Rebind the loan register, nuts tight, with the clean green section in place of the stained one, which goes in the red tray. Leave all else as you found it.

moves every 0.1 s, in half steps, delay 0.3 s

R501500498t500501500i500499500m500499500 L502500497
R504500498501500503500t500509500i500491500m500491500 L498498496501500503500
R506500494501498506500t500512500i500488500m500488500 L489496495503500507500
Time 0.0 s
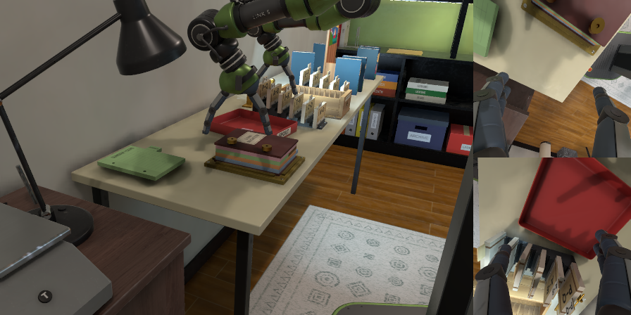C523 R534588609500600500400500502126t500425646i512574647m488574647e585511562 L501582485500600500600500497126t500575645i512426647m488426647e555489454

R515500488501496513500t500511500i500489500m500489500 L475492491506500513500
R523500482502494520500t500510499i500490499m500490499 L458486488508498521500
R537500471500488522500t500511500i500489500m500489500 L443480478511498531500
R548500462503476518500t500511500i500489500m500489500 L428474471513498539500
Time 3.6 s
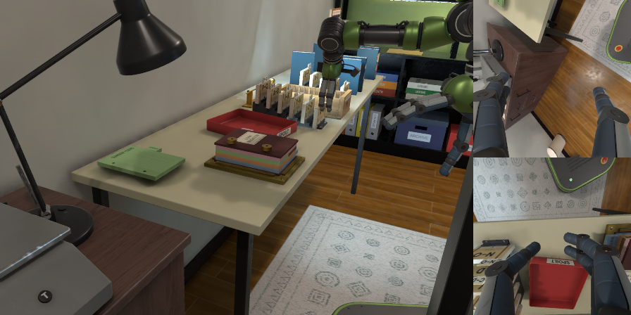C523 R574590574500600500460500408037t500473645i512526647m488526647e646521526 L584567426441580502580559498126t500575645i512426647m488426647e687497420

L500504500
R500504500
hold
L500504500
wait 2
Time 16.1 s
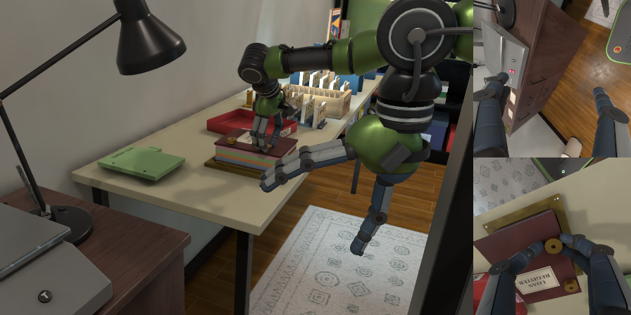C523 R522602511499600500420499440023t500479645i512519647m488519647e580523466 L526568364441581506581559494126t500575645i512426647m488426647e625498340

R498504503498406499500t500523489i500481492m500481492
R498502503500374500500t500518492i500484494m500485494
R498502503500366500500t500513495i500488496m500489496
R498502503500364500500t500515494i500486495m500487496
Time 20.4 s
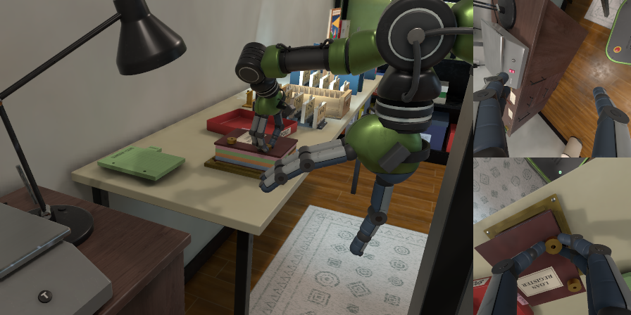C523 R522602511500600499445499416017t500483645i512517646m488516646e587522463 L526568364441581506581559494126t500575645i512426647m488426647e625498340

R498502503499384502500t500499500i500501500m500501500
R500502504499410502500t500498500i500502500m500502500
R500502504501472503500t500497500i500503500m500503500
R502502504502538501500t500496500i500504500m500504500
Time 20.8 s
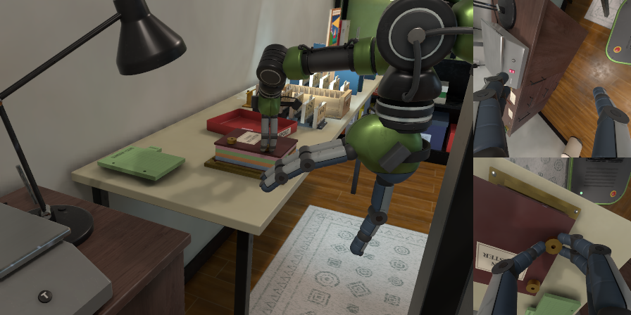C523 R522602511501600499513499401017t500483645i512517647m488517646e594520458 L526568364441581506581559494126t500575645i512426647m488426647e625498340

R502504504500588500500t500495500i500504500m500506500
R503504507500616500500i500504500
R501504506500630500500
R501502506501636498500t500498501
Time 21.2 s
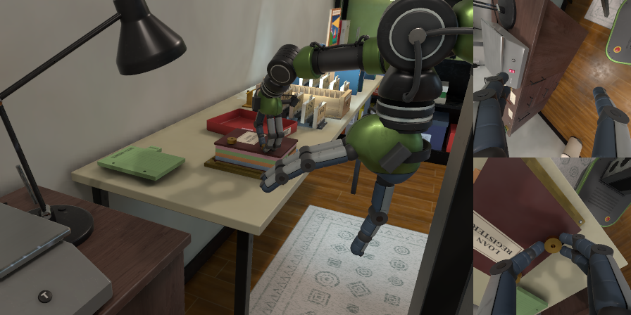C523 R522602511500600499539499408024t500479645i512520647m488519646e596519455 L526568364441581506581559494126t500575645i512426647m488426647e625498340

R501502503501636498500t500504501i500495500m500495500
R501502503499636497500m500495500
R500504500499636497500t500505500
R500504500497638498500t500505500i500495500m500495500
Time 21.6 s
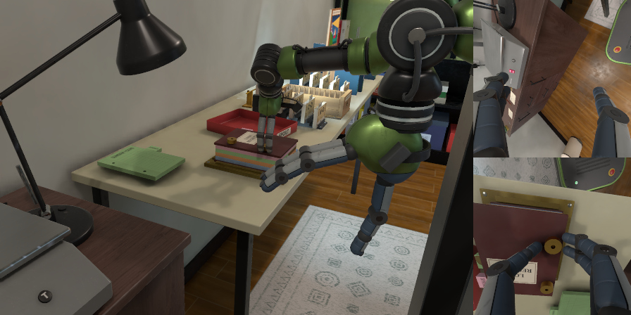C523 R522602511499600499467499406032t500475645i512524647m488524646e590522461 L526568364441581506581559494126t500575645i512426647m488426647e625498340

R500502500498596496500t500503499i500498500m500498500
R501502503497508498500t500506498i500496499m500496499
R500504504498426499500t500510496i500492497m500494498
R500504504497380501500t500507497i500493497m500495498
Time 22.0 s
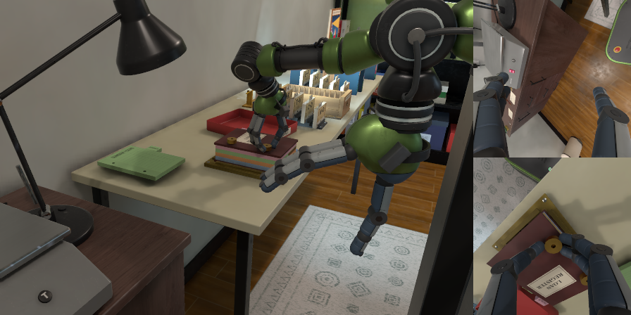C523 R522602511499600501408499461022t500480646i512519647m488519647e578523467 L526568364441581506581559494126t500575645i512426647m488426647e625498340

R498502503500366500500t500508497i500493497m500495498
R498502503500364500500t500507498i500493498
R498502503500364500500t500508497m500494498
R498502503499364502500t500510497i500491497
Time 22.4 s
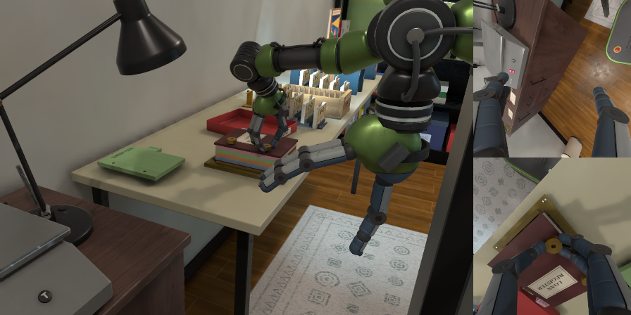C523 R522602511500600499417500444018t500483645i512518646m488517646e580523466 L526568364441581506581559494126t500575645i512426647m488426647e625498340

R498502503499368502500t500505498i500495498m500496499
R499502502499380502500t500501500i500499500m500499500
R499504502499392502500t500498500i500501500m500501500
R501504503501446503500t500497500i500503500m500503500
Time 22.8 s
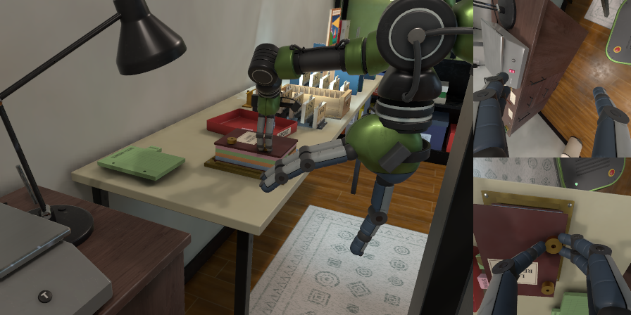C523 R522602512501600499485499401017t500483645i512518646m488517646e591521460 L526568364441581506581559494126t500575645i512426647m488426647e625498340

R500504504501514503500t500496500i500504500m500504500
R502504504499572502500t500495500i500505500m500506500
R501504506500606500500
R501502506500624500500t500497500
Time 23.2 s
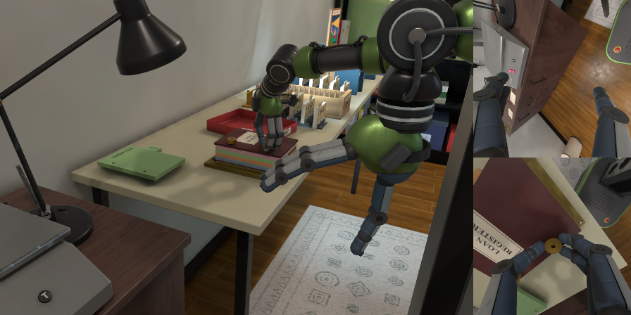C523 R522602511501600500546499411022t500480645i512519647m488518646e596519454 L526568364441581506581559494126t500575645i512426647m488426647e625498340

R501502506503634499500
R501502503501636498500t500503501i500495500m500497501
R501502503499638497500t500504500m500496500
R500502500498636499500t500504500i500495500m500496500
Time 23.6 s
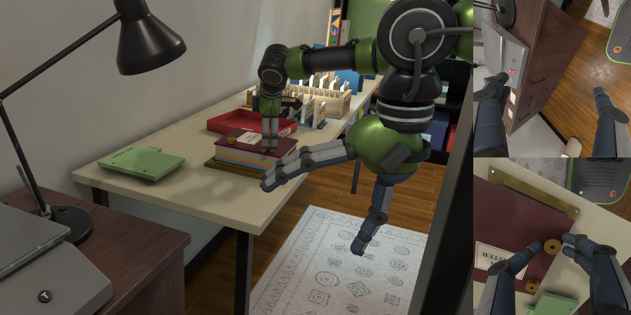C523 R522602511500600499495499400031t500476645i512523647m488523646e593521459 L526568364441581506581559494126t500575645i512426647m488426647e625498339

R500504500498638499500t500505500i500495500m500495500
R500504500498622496500t500502500i500499500m500499500
R501504503498544496500t500505499i500496499m500497499
R500504504497456498500t500508497i500493498m500494498
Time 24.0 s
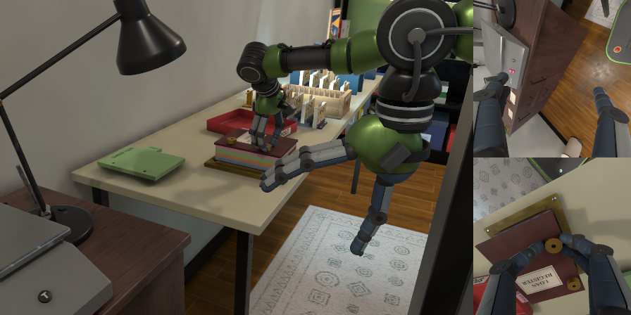C523 R522602511499600500423499436025t500479645i512519647m488521647e582523465 L526568364441581506581559494126t500575645i512426647m488426647e625498340

R498504503497392501500t500510495i500491496m500492497
R500502504499370502500t500506498i500494498m500496499
R498502503499364502500t500507498i500493498m500495499
R498502503500364500500
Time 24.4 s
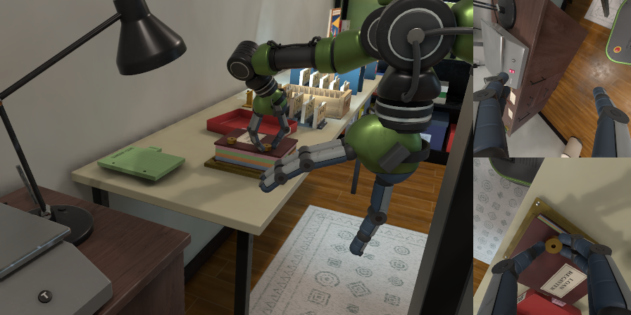C523 R522602511500600500405500468019t500482645i512518647m488518646e577524468 L526568364441581506581559494126t500575645i512426647m488426647e625498340

R498502503500364500500t500509497i500492497m500494498
R498504503502366501500t500507498i500493498m500495499
R498504503499376502500t500502499i500498499m500498499
R499504502499386502500t500499500i500501500m500501500
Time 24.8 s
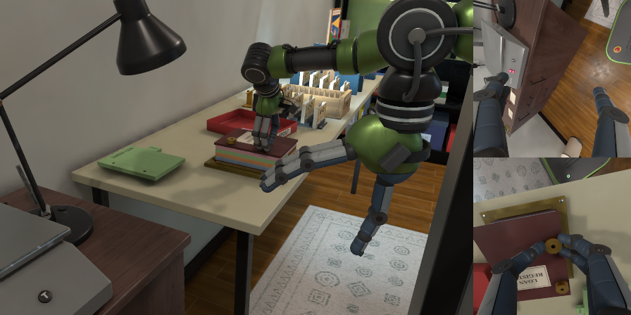C523 R522602511501600499467499405018t500482645i512517647m488517646e590521461 L526568364441581506581559494126t500575645i512426647m488426647e625498340

R500504504499420502500t500497500i500502500m500502500
R500504504501486503500t500497500i500504500m500504500
R501504506500550500500t500496500i500505500m500505500
R502504504500594500500t500496500i500505500m500506500
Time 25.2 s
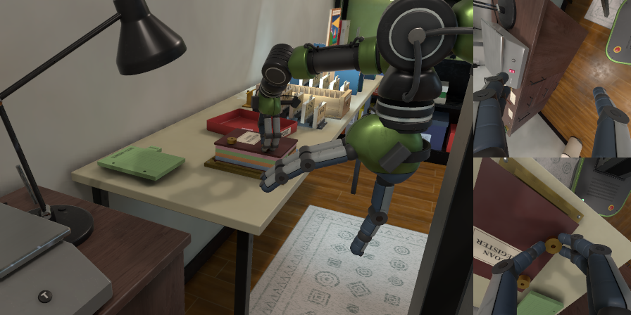C523 R522602511501600499533499405019t500481645i512518647m488517646e595520456 L526568364441581506581559494126t500575645i512426647m488426647e625498340

R503502507500618500500t500496500
R501502506503630499500
R501502506501636498500t500500501i500499500m500500501
R501502503501638498500t500504500i500495500m500496500
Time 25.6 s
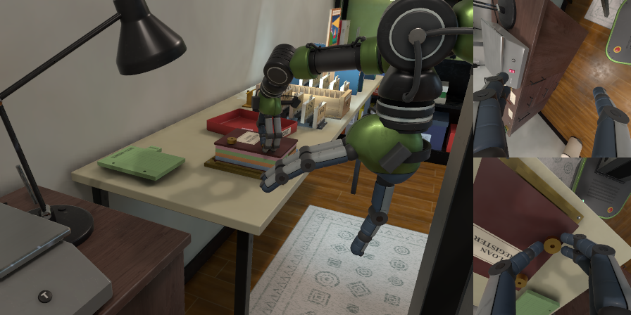C523 R522602511500600499521499402028t500477645i512522647m488522646e595520457 L526568364441581506581559494126t500575645i512426647m488426647e625498340

R502502501499638497500
R502502501498638496500t500505500i500495500m500495500
R500504500497636498500t500505500i500495500m500495500
R500504500497578498500m500495500
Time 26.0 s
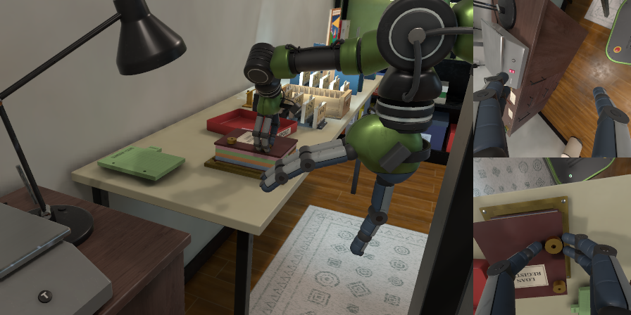C523 R522602511499600500445499417030t500476646i512523647m488523647e586522463 L526568364441581506581559494126t500575645i512426647m488426647e625498340

R499504502498490499500t500501499i500498499m500499499
R500504504498412499500t500505497i500495498m500497498
R500504504498376499500t500507497m500497498
R500502504500366500500
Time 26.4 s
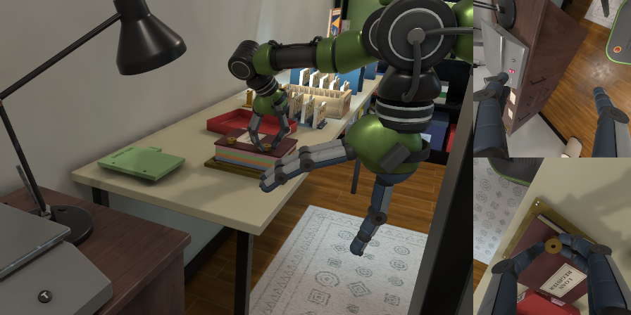C523 R522602511499600500403499478020t500481646i512518647m488518647e576524468 L526568364441581506581559494126t500575645i512426647m488426647e625498340

R498502503500364500500i500494498m500496499
R498502503499362502500t500507498i500493498m500495499
R498502503499362502500t500508498i500492498m500494499
R498502503501370503500t500504499i500496499m500498499
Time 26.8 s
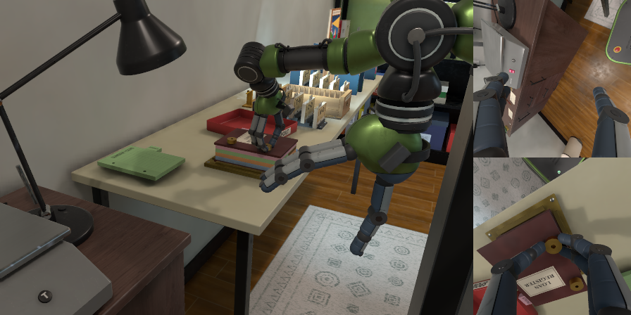C523 R522602511500600499433500426018t500482644i512517646m488517646e583523465 L526568364441581506581559494126t500575645i512426647m488426647e625498340

R498504503501382503500t500499500i500501500m500501500
R500504504499400502500t500498500i500502500m500502500
R500504504499460502500t500497500i500503500m500503500
R500504504500528500500t500496500i500504500m500505500
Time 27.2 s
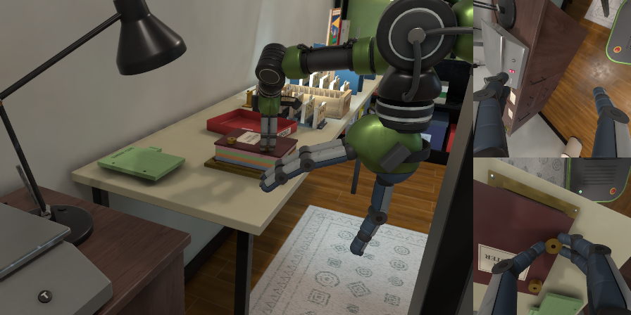C523 R522602511501600499510499400018t500482645i512517646m488517646e594520458 L526568364441581506581559494126t500575645i512426647m488426647e625498340

R502504504500580500500
R501502506502610501500m500502500
R503502507502626501500t500498500i500503500m500502500
R501502506503634499500t500498500
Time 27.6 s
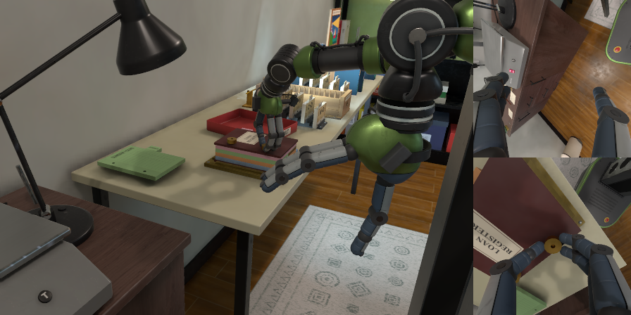C523 R522602511501600499541499409024t500479645i512520647m488520646e596519454 L526568364441581506581559494126t500575645i512426647m488426647e625498340

R501502503501638498500t500504501i500495500m500497501
R499502502499638497500t500504501i500495500
R500502500497638498500
R500504500497636498500t500504500i500496500m500495500
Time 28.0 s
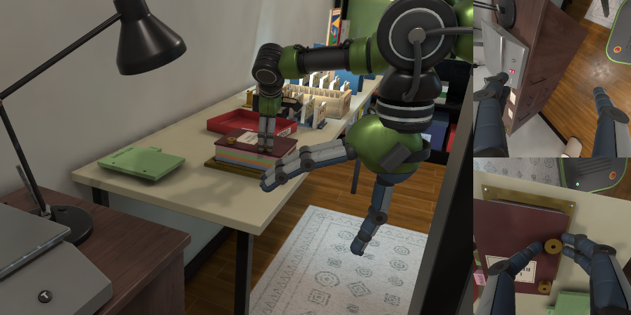C523 R522602511499600499471499404030t500476645i512523647m488523646e590521461 L526568364441581506581559494126t500575645i512426647m488426647e625498340

R500504500497622498500t500504499i500497499m500497499
R500504500498582496500t500507497i500495498m500495498
Rt500511495i500492497m500492497
R501502503t500510496
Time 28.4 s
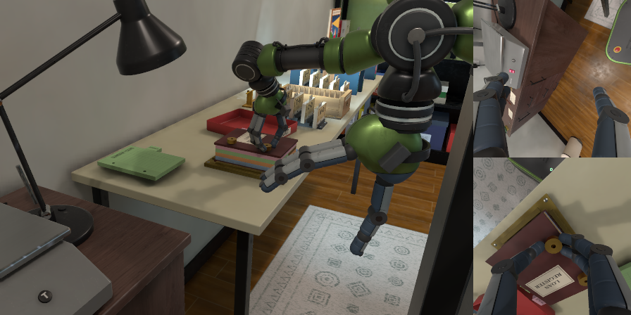C523 R522602511499600500410499457022t500480646i512518647m488519647e579523467 L526568364441581506581559494126t500575645i512426647m488426647e625498340

Rt500507498i500494499m500494499
Rt500506498i500494498
hold
R498502503500486500500
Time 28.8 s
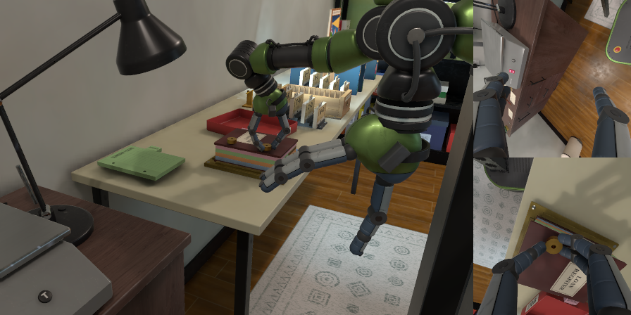C523 R523602511500600500400500492017t500483645i512517646m488518646e574524469 L526568364441581506581559494126t500575645i512426647m488426647e625498340

R498504503499446502500
R500504504499402502500
R500502504499374502500
R500502504500366500500
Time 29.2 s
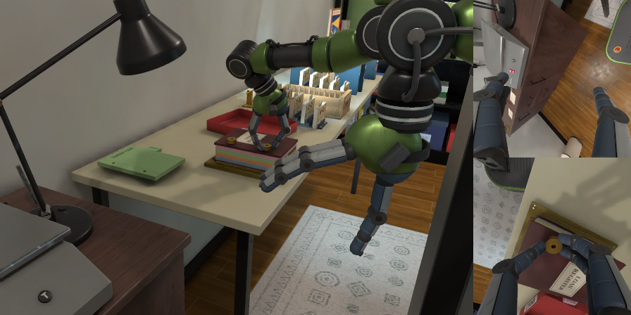C523 R522602511500600500401500487018t500483645i512517646m488517647e574524469 L526568364441581506581559494126t500575645i512426647m488426647e625498340

R497502505502364501500t500508497i500494498m500495498
R497502505502364501500t500509497i500493498m500494498
R498502503501364503500
R498504503499368502500t500505499i500496499m500497499
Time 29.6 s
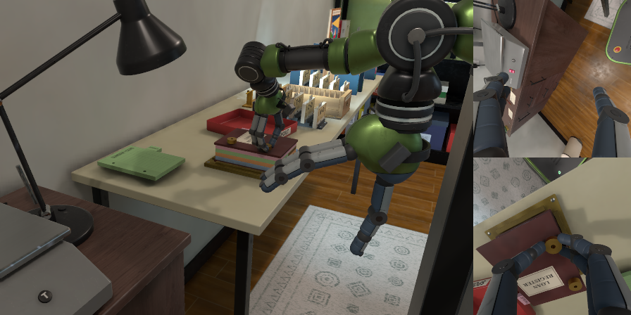C523 R522602511500600499443499418018t500482645i512517646m488517647e585523464 L526568364441581506581559494126t500575645i512426647m488426647e625498340

R498504503500378500500t500501500i500499500m500499500
R498504503500388500500t500499500i500501500m500501500
R500504504502432501500t500498500i500503500m500502500
R500504504501500503500t500497500i500504500m500504500
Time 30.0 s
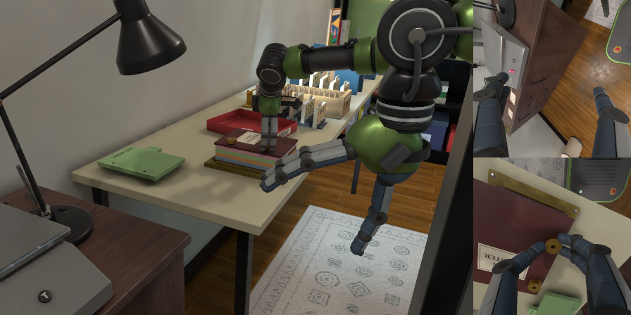C523 R522602511500600499511499401018t500482645i512517646m488517647e593521459 L526568364441581506581559494126t500575645i512426647m488426647e625498340

R502504504500560500500t500495500i500505500m500507500
R501504506500600500500t500495500i500505500
R503502507501622498500
R501502506501632498500
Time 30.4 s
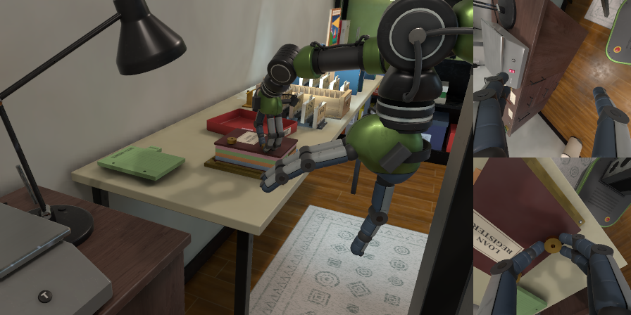C523 R522602511500600499540499408023t500479645i512520646m488519647e596519454 L526568364441581506581559494126t500575645i512426647m488426647e625498340

R502502504501636498500t500502500i500498500m500497500
R501502503501638498500t500505500i500495500m500495500
R502504501499638497500m500495500
R502504501498638496500t500505500i500495500m500495500
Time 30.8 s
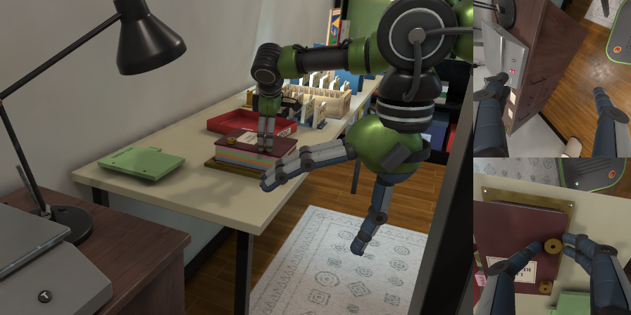C523 R522602511499600499469499405032t500475645i512524646m488524647e591521460 L526568364441581506581559494126t500575645i512426647m488426647e625498340

R502504501498630496500t500504500i500495500m500495500
R499502502497562498500t500503499i500498499m500497499
R498502503498472499500t500506497i500496498m500495498
R500502504498402499500t500510496i500492497m500492497
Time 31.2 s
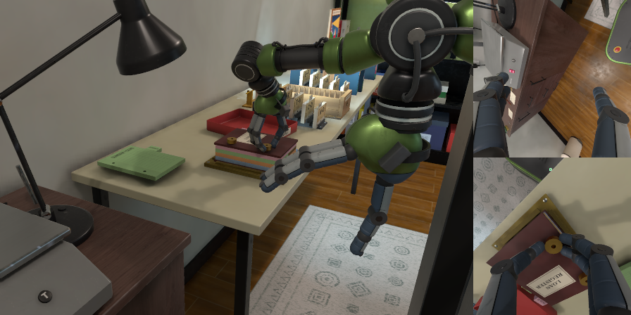C523 R522602511499600500405499468021t500481645i512518647m488519647e577524468 L526568364441581506581559494126t500575645i512426647m488426647e625498340

R500502504500372500500t500507497i500495498m500496498
R498502503500364500500i500495499m500496499
R498502503499364502500t500507498i500494499m500495499
R498502503499364502500t500508497i500493498m500494498
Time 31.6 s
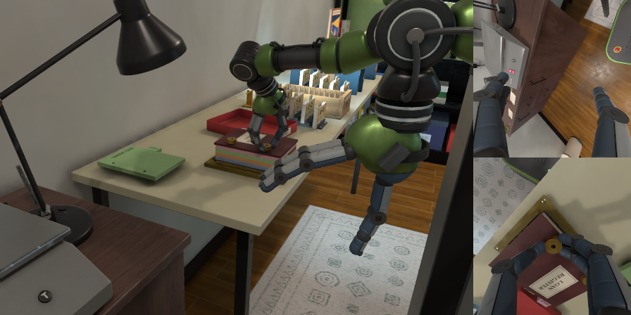C523 R522602511500600500416500446018t500483644i512517646m488517646e579523467 L526568364441581506581559494126t500575645i512426647m488426647e625498340

R498502503499364502500t500507497i500494498
R498502503501372503500t500503499i500498499m500498499
R499502502499384502500t500499500i500501500m500501500
R500502504501410503500t500498500i500502500m500502500
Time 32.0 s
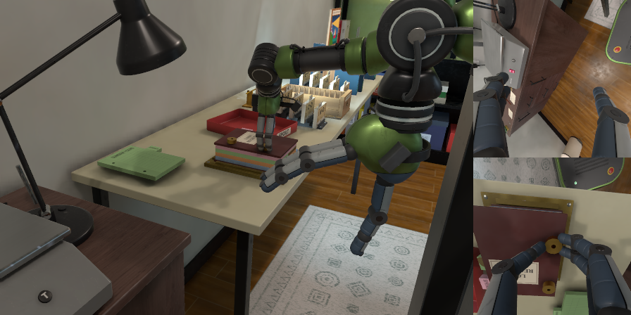C523 R522602512500600499483499401018t500483644i512517646m488517646e590522461 L526568364441581506581559494126t500575645i512426647m488426647e625498340

R501504503500474500500t500497500i500503500m500503500
R502504504500538500500t500496500i500504500m500505500
R502504504500588500500
R503504507502614501500
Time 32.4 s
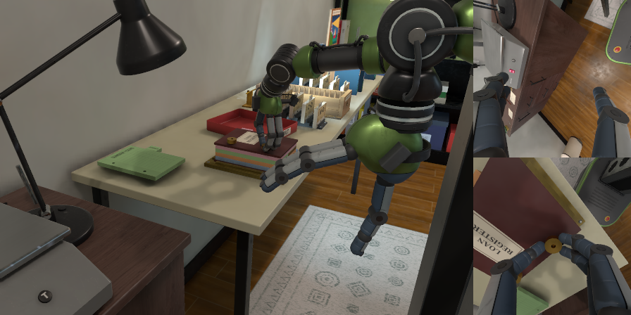C523 R522602511501600499546499411022t500480645i512519646m488519646e596519454 L526568364441581506581559494126t500575645i512426647m488426647e625498340

R500502507502630501500t500498500i500502500m500502500
R500502504501636498500
R501502503499638497500t500503501i500496500m500496500
R502502501499636497500
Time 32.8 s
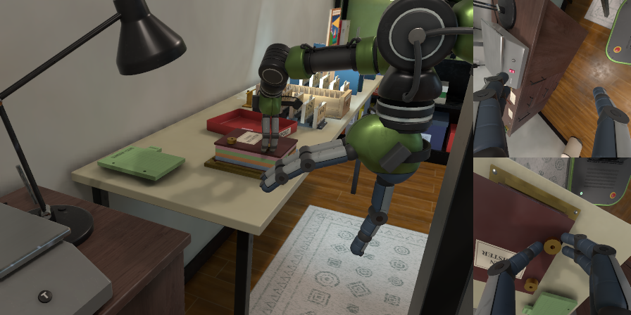C523 R522602511499600499487499401029t500477645i512523646m488523646e592521460 L526568364441581506581559494126t500575645i512426647m488426647e625498339

R502504501499636497500
R500504500498636499500t500505500i500495500m500496500
R500504500497596498500t500502499i500499500m500499500
R499502502497508498500t500505498i500497499m500497499
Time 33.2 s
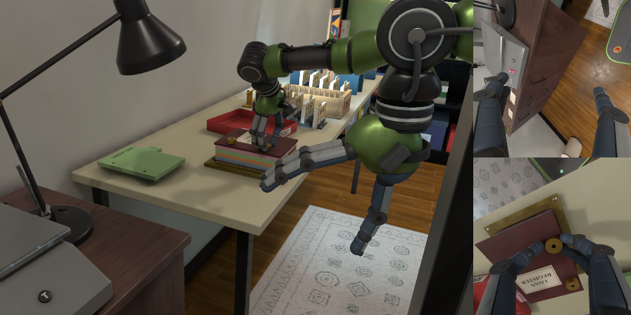C523 R522601511499600500418499443024t500479646i512519646m488520646e581523466 L526568364441581506581559494126t500575645i512426647m488426647e625498340

R498504503497428498500t500508497i500494498m500494498
R500504504498380499500t500506497i500495498m500495498
R500502504499366502500t500507498i500494498m500495499
R498502503499364502500
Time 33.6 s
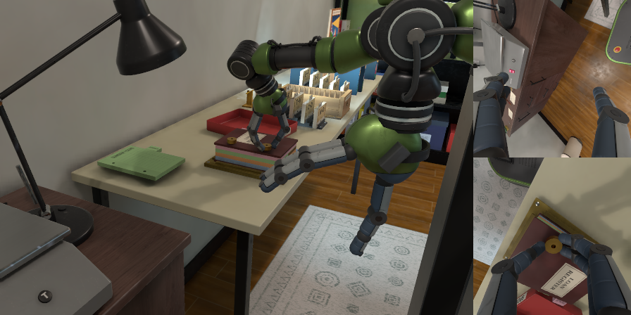C523 R522602511500600500405500469020t500482645i512518646m488518646e576524468 L526568364441581506581559494126t500575645i512426647m488426647e625498340

R498502503499364502500t500508498i500493498m500495499
R498502503502364501500t500509497i500492498m500493498
R498504503501368503500t500505499i500496499m500497499
R499504502499380502500t500500499i500499500m500499500
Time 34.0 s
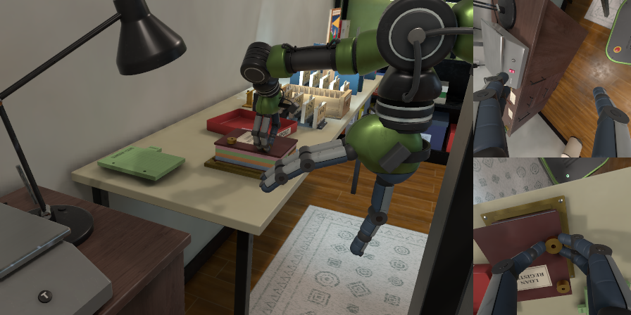C523 R522602511500600499465499406018t500483645i512517646m488517646e589522462 L526568364441581506581559494126t500575645i512426647m488426647e625498340

R499504502499392502500t500498500i500502500m500502500
R501504503499446502500t500497500i500503500m500503500
R500504504499514502500t500497500i500504500m500505500
R501504506499572502500t500496500i500505500m500505500
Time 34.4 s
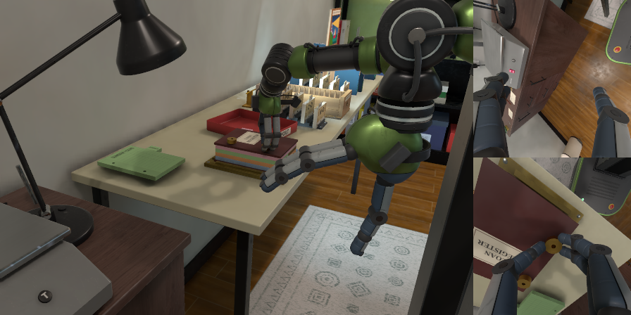C523 R522601511501600499531499405019t500482645i512518646m488518646e595520457 L526568364441581506581559494126t500575645i512426647m488426647e625498340

R501504506502606501500i500503500
R501502506503624499500t500497500i500502500
R500502504501634498500i500501500
R501502503501636498500t500503500i500496500m500496500
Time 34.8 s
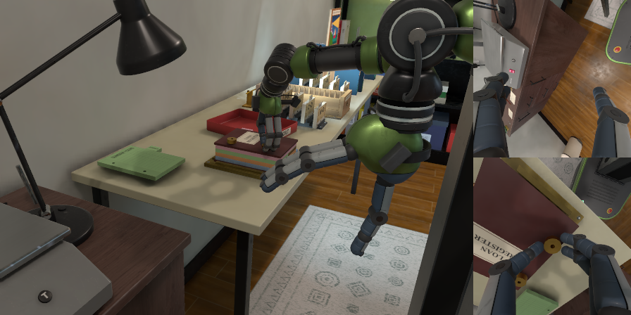C523 R522602511500600499514499401028t500477645i512522646m488523646e595520457 L526568364441581506581559494126t500575645i512426647m488426647e625498340

R502504501499638497500i500495500
R502504501498636499500
R500502500498638499500t500504500i500495500m500496500
R500502500497622498500t500503501m500496500
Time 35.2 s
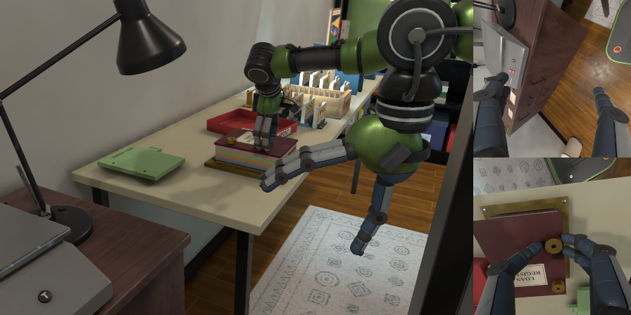C523 R522601511499600500438500422026t500478645i512521647m488521646e585523464 L526568364441581506581559494126t500575645i512426647m488426647e625498340

R499502502497544498500t500499500i500499500m500499500
R500504504497456498500t500502499i500497499m500498499
R500504504498392499500t500507497i500494498m500494498
R500504504500370500500t500510496i500491496m500493497
